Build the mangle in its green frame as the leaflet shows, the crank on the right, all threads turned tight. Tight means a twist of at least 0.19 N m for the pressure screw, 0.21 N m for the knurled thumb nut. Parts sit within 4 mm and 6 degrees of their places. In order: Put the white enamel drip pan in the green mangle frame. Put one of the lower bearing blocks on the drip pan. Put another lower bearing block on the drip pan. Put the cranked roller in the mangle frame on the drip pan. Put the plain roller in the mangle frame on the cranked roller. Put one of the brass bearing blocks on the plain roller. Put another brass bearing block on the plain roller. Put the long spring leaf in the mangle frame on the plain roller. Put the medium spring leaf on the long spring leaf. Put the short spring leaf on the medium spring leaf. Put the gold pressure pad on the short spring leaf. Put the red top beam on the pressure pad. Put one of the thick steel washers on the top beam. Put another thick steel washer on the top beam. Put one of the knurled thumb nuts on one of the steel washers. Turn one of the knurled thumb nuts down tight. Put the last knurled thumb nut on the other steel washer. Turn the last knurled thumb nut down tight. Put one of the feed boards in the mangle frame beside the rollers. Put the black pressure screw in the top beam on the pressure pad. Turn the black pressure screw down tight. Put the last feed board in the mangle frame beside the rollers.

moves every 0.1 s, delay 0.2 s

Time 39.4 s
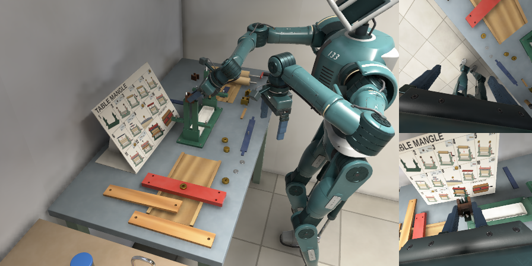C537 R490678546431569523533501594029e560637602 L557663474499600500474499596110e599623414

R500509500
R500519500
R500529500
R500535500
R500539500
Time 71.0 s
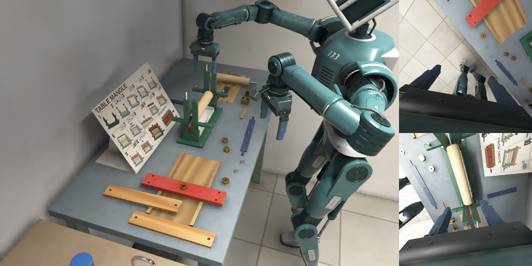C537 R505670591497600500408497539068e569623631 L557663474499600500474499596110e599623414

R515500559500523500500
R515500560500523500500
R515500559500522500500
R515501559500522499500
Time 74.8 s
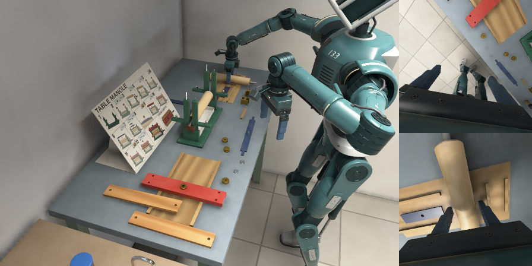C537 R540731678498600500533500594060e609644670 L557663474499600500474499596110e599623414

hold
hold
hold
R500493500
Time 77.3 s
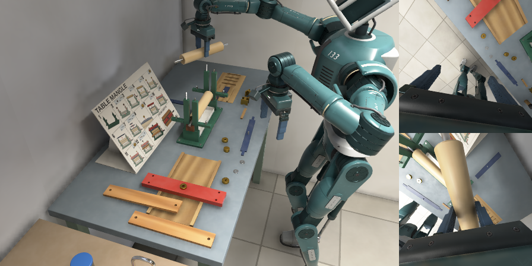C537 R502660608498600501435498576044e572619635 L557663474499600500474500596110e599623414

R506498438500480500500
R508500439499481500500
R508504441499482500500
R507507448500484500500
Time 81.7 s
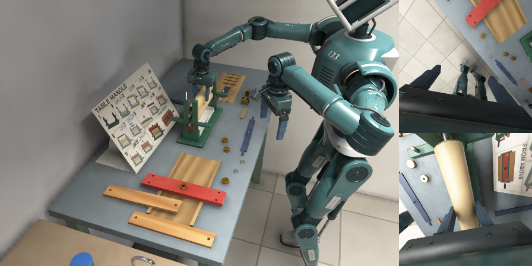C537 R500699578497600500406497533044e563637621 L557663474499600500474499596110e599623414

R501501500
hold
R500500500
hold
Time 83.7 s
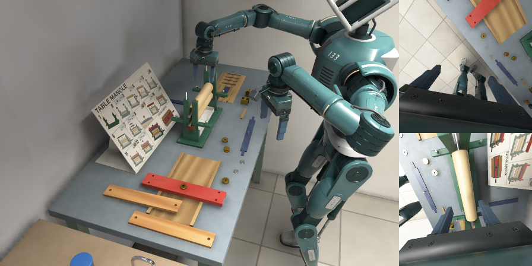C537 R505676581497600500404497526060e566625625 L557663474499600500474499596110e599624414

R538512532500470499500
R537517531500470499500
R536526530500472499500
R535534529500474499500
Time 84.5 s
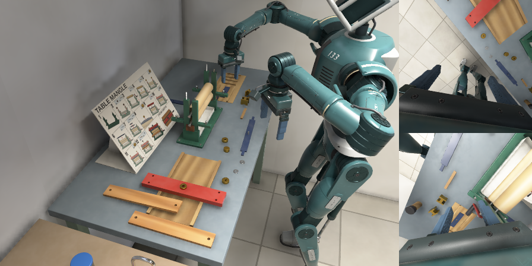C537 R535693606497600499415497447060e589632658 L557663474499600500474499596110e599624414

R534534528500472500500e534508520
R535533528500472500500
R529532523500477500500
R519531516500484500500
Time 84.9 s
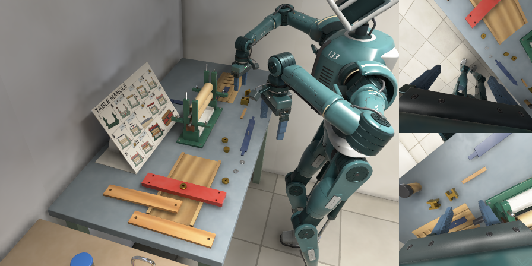C537 R549709618497600499445498417060e603638667 L557663474499600500474499596110e599623414

R509526509
R503519503500498500500
R500510500
R500503500
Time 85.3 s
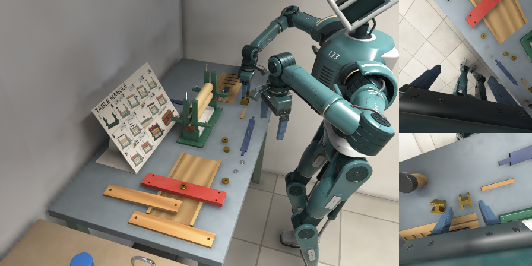C537 R556722624497600499462498408060e612641671 L557663474499600500474499596110e599623414

hold
hold
hold
R499509500501500500483
R499518501
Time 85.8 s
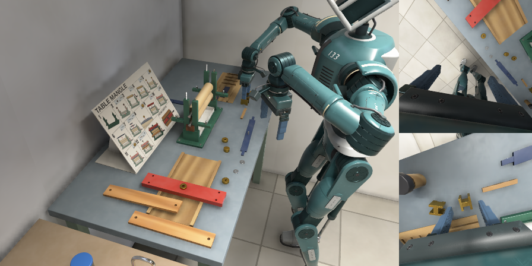C537 R556723624497600499462498407060e611642671 L557663474499600500474499596110e599623414

R499517501501500500500
R500511501
R500505500
hold
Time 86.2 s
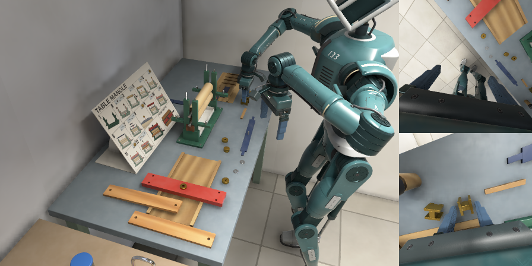C537 R555729624497600500462499407043e609644670 L557663474499600500474499596110e599623414

hold
R500500500500500500476
hold
hold
hold
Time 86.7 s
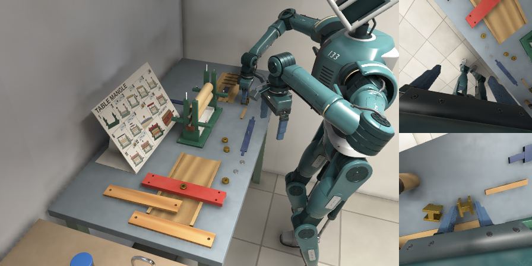C537 R555730624497600500462499407039e609645670 L557663474499600500474499596110e599623414

hold
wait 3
R500494500
R500485500
R499471500
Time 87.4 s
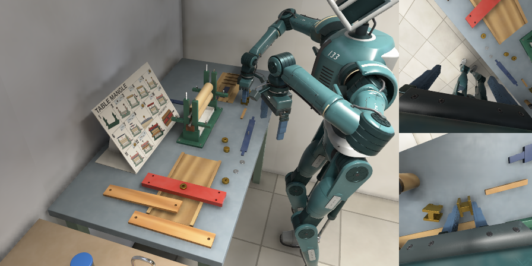C537 R555730624497600500462499407030e609645670 L557663474499600500474499596110e599623414

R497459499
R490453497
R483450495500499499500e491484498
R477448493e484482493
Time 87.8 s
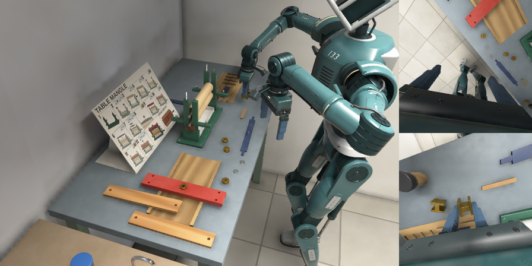C537 R555719624497600500462499407030e612641671 L557663474499600500474499596110e599623414

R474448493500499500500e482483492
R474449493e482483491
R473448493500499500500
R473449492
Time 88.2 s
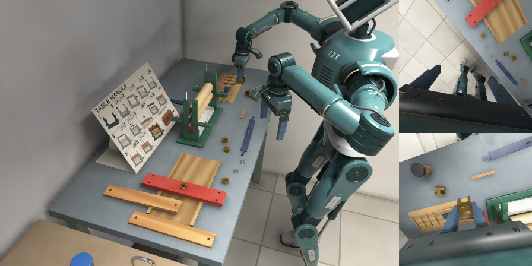C537 R547696622498600500463500407030e606634669 L557663474499600500474500596110e599623414

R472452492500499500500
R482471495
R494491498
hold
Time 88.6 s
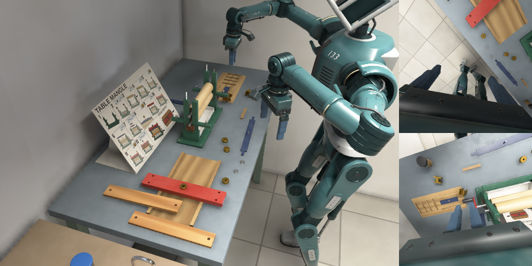C537 R535674619498600500465499406019e597627663 L557663474499600500474499596110e599623414

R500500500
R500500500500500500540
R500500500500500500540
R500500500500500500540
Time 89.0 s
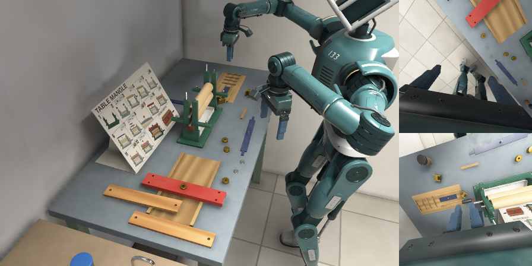C537 R534671618498600500465499406019e595626662 L557663474499600500474500596110e599623414

R500500500500500500540
R500500500500500500532
hold
hold
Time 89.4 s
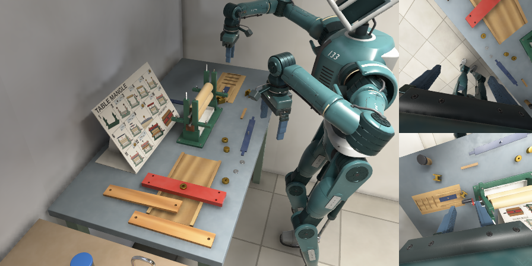C537 R534671618498600500465499406049e595626662 L557663474499600500474499596110e599623414

hold
hold
hold
R501505501498507498488
R502511502496515496500
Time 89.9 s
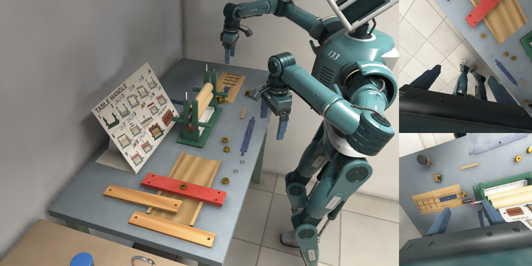C537 R534671618498600500465499406072e595626662 L557663474499600500474499596110e599623414

R503516503495523494500
R503518503494529493500
R503520503493531493500
R503520503492531493500
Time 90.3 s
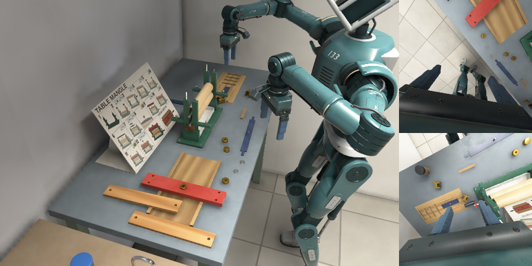C537 R534675619503600495446497416060e596628663 L557663474499600500474499596110e599623414

R503519503492531493500
R502519502492531493500
R502520502491530495500e514506508
R501521503490531497500
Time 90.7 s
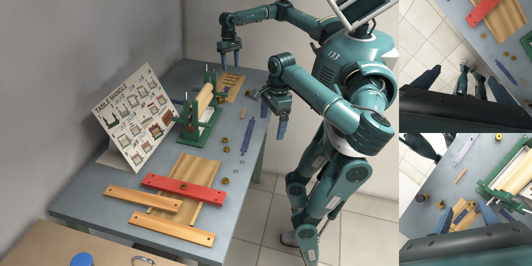C537 R535684620508598480413497450060e599633665 L557663474499600500474499596110e599623414

R500520503490531499500
R499521503490531500500
R499521503490531501500
R499521504490530503500
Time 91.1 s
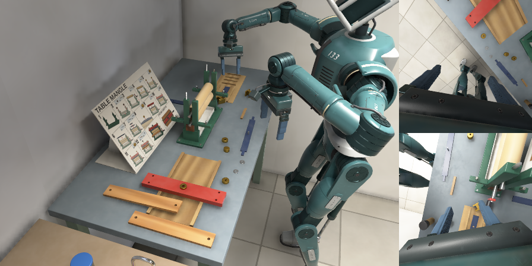C537 R536693621500593463400498495060e606636669 L557663474499600500474499596110e599624414

R498520505490530505500
R497518506491531506500
R496518506492531507500
R497518506493531507500
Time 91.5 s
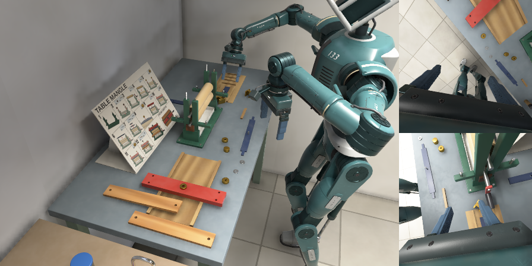C537 R535702623476585453409497541060e618640673 L557663474499600500474499596110e599624414

R497516506493528507500
R497514506494525506500
R498515506495522505500
R499519506495519505500
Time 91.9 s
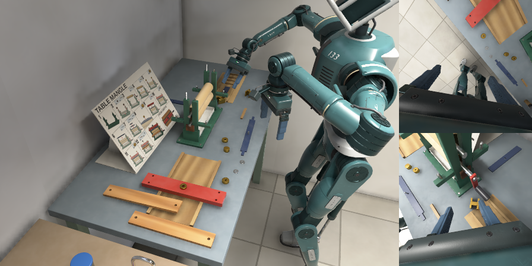C537 R533710626448576461436496577060e627642675 L557663474499600500474499596110e599624414

R499522504496514504500
R500521501
R500516500
R499509501
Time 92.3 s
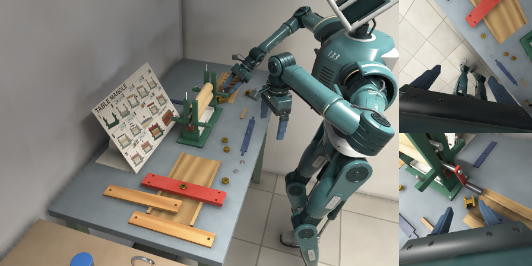C537 R533718628434569471459500591060e628644675 L557663474499600500474499596110e599624414

hold
R500500500
hold
hold
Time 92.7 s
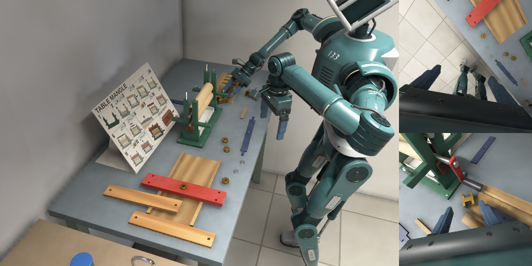C537 R533722628434569471460500592060e626646675 L557663474499600500474499596110e599624414

R495505499500500501483
R490510498501500501500
R487515498
R486516498
R488515498
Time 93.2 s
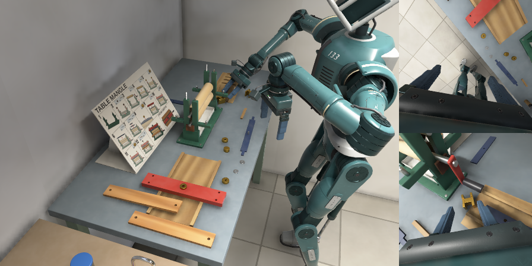C537 R531724627433569471460499592049e624648674 L557663474499600500474499596110e599624414

R491510499500501501500
R494507499
R496504500
R497501500
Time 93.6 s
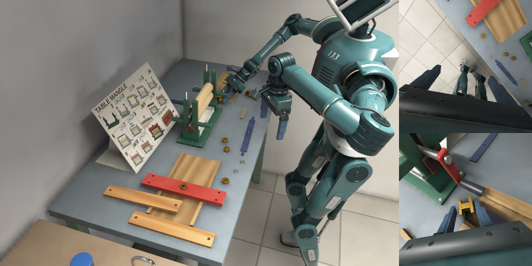C537 R525730626433568472460499592043e619652672 L557663474499600500474499596110e599624414

hold
hold
R500500500500500500476
hold
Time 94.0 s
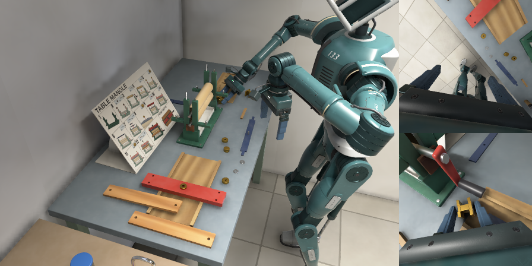C537 R524731626432568472461499592043e617653671 L557663474499600500474499596110e599624414

hold
hold
hold
hold
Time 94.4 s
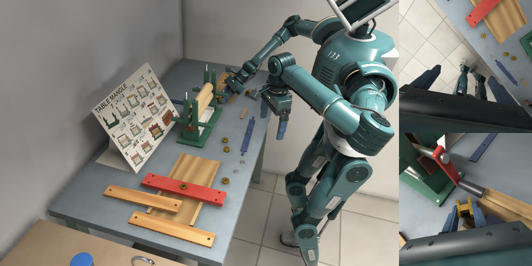C537 R524731626432568472461498592030e617653672 L557663474499600500474499596110e599624414

R504495501
R509489502
R512478502
R514471501500501499500
R513474501501506494500
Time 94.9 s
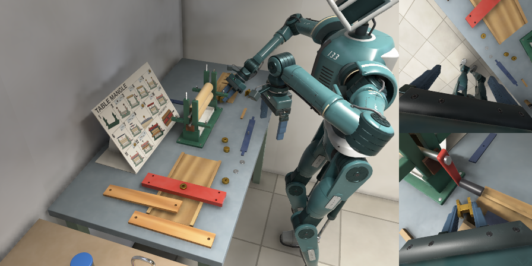C537 R527728627432568472461498592030e620652672 L557663474499600500474500596110e599624414

R511481500501512489500
R508491499502517483500
R507500499503520480500
R506503498503521479500e469500492
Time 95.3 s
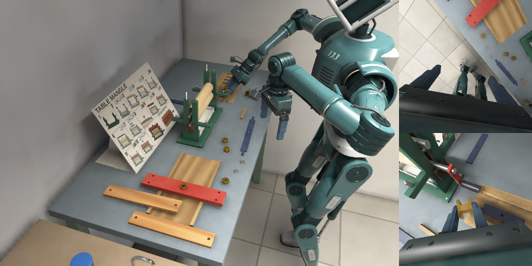C537 R532718627438576481473501596030e625646674 L557663474499600500474499596110e599624414

R506505498503521478500e466501490
R506504497502522478500e464503487
R507505496499522478500
R506503495497522479500
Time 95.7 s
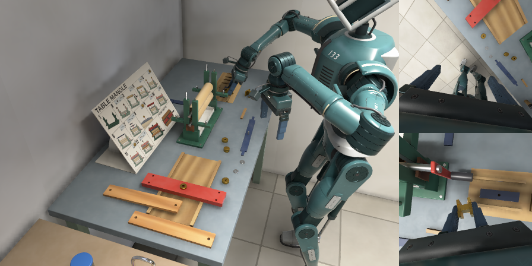C537 R535720626463593500505502600030e614647671 L557663474499600500474500596110e599623414

R506503494495521479500
R507503492493521479500
R506502492491522481500
R506502491489522482500
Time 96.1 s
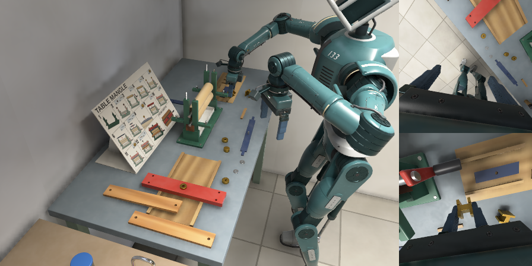C537 R538722624496600501537501593030e602648666 L557663474499600500474500596110e599623414

R506502490487521483500
R504501490485521485500
R503500490484521486500
R502500490483522486500
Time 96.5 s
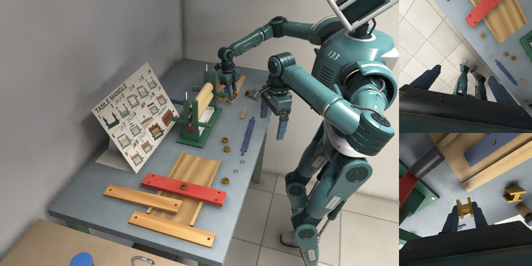C537 R540723620520596479565503576030e596651662 L557663474499600500474499596110e599623414

R502501490483521487500
R501503491485519488500
R500506492487517490500
R501513494492510494500
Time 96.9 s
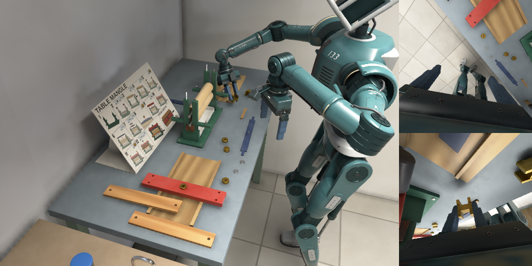C537 R541724616527582449586504550030e597656661 L557663474499600500474499596110e599623414

R501518498497503498500
R500515499
R500510500
R500506500
